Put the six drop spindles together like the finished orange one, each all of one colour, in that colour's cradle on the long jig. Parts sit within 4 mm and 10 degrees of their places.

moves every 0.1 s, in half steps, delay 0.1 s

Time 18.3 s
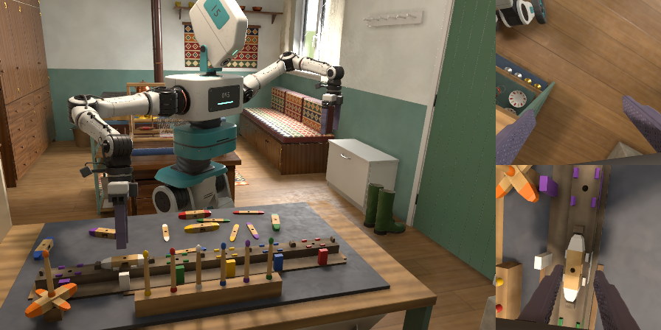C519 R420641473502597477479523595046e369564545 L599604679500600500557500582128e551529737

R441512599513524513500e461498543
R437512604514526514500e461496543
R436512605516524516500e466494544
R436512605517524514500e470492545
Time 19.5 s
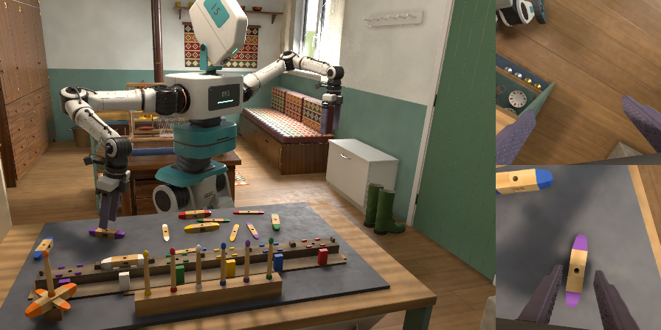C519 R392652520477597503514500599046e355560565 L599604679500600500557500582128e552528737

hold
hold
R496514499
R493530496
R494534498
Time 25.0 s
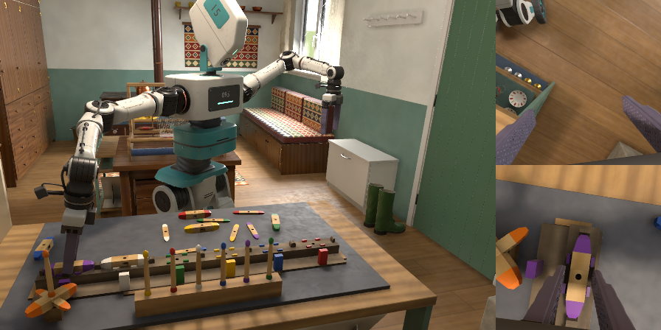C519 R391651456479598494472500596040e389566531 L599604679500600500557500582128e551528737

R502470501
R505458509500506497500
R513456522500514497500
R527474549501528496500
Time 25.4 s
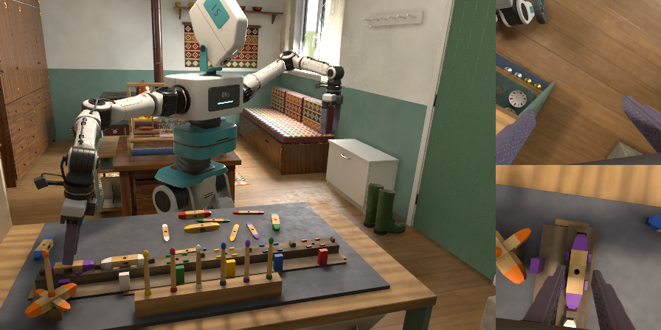C519 R392644458480598495476500597040e387565532 L599604679500600500557500582128e551528737

R543496573502542491500
R554506592502554488500
R559510604502560488500e452500536 Le501500498
R562510607502562488500e455504538
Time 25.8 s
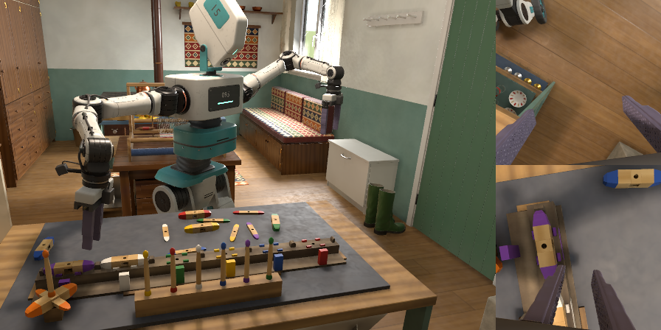C519 R402642474485599500509501600040e378563538 L599604679500600500557500582128e551528737

R565510606499562489500e457502539
R564512608497562487500e459498539
R564512608497564487500e461498538
R562510609496564489500e468500536
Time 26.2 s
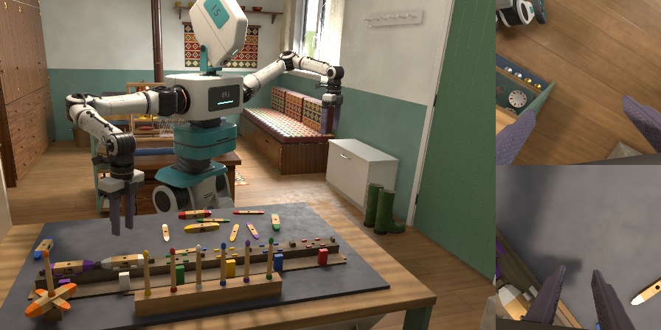C519 R415644497494600502553502585040e368563547 L599604679500600500557500582128e551528737

R564510608495562491500e474500528
R564512608495562491500e482500521
R560512603494560492500e491500508
R550518586494550495500e501500496
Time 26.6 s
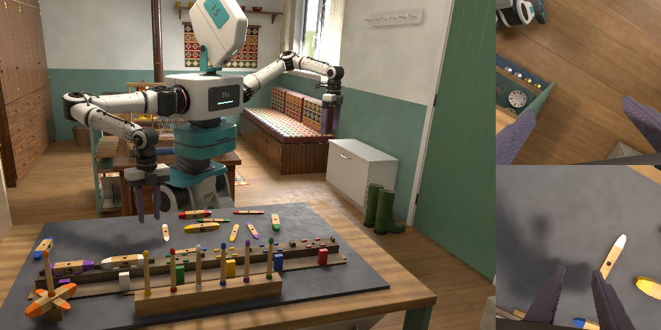C519 R431647523501600496588501547040e362563554 L599604679500600500557500582128e551528737

R539526566497538495500e510500485
R523532541498522496500e510500485
R510532516500510497500e510500488
R502520504
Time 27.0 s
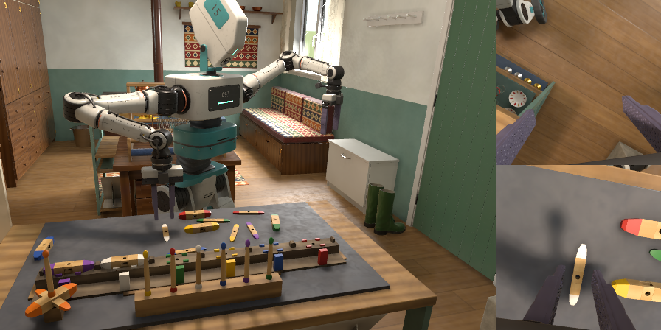C519 R436653532502600493596500529040e364563551 L599604679500600500557500582128e551528737

R500506500
hold
hold
R499516507
R497532513500502500500
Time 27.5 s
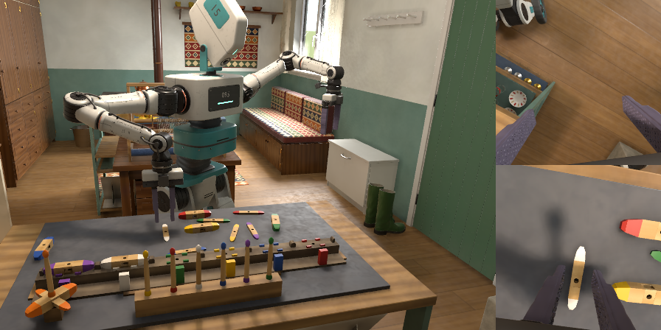C519 R436654532502600493596500529040e364563551 L599604679500600500557500582128e551528737

R497540513
R499536507
R500522503
hold
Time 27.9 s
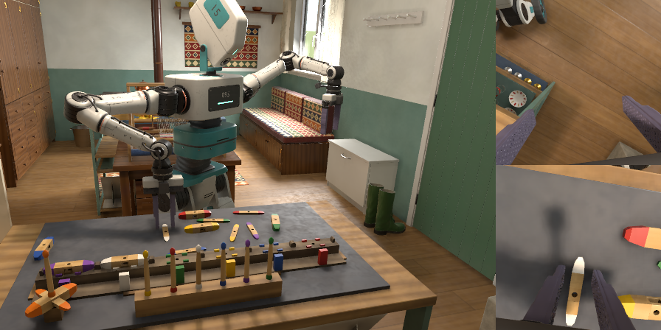C519 R436661535502600493596500528040e367563548 L599604679500600500557500582128e551528737

R500500500
hold
R500500500500500500460
hold
R500500500
hold
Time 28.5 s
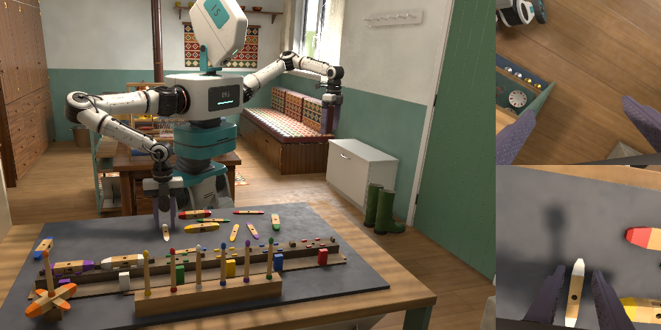C519 R436662535502600493596500528040e367563548 L599604679500600500557500582128e551528737

hold
hold
R500498500
R500482500
R500464497
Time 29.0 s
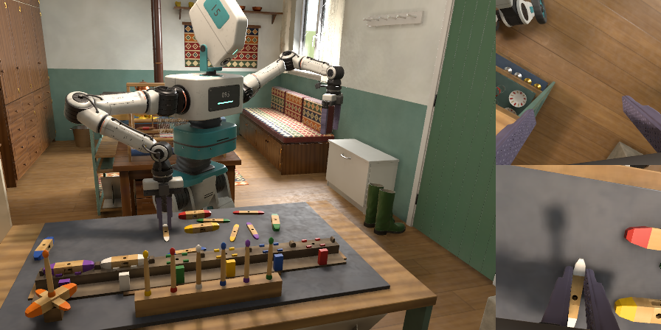C519 R436662535502600493596500528017e367563548 L599604679500600500557500582128e551528737

R493446489
R486438476e476506529
R471456447e478510526
R456484419
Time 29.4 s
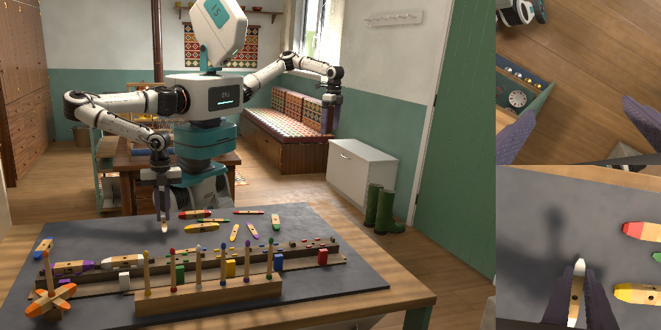C519 R434651532503600493596500528017e362563553 L599604679500600500557500582128e551528737

R444500398
R439504389499502502500
R441504390e506504490
R450506401e510508482
